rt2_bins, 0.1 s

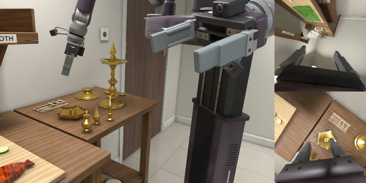R 446 -239 219, 30 -5 -95, -8 -100 3, 64. L 294 429 376, 94 13 -31, -18 98 -13, 94. Base. Camera 447 713 403, -31 -91 -28, -95 30 5

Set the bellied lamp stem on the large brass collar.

0 122 143 125 130 125 130 83 128 128 128 128 128 128 0 128 128 128
